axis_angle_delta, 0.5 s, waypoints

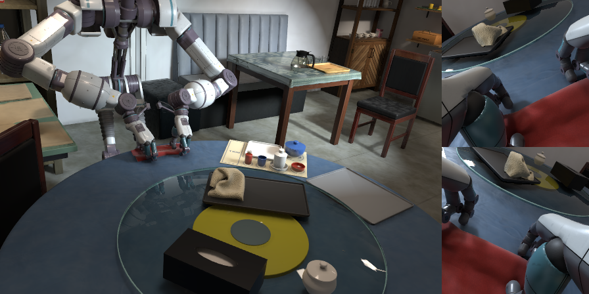R 632 -79 1, 0 17 -98, 100 7 2, 30, tips 24 23 134, 24 94 137, 8 54 93. L 630 58 1, 4 -18 -98, -100 -6 -3, 30, tips 24 -23 134, 24 -93 137, 8 -54 93. Base. Camera 2048 -608 794, -76 48 -43, 49 86 9

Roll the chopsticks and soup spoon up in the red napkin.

right position: 0.0 0.0 -0.2; gripper: 3.1; thumb: 0.0 0.0 0.0; index: 0.0 0.0 0.0; middle: 0.0 0.1 0.0
left position: 0.0 0.0 -0.2; gripper: 3.1; thumb: 0.0 0.1 0.0; index: 0.0 0.0 0.0; middle: 0.0 0.0 0.0
base: 0.0 0.0 0.0
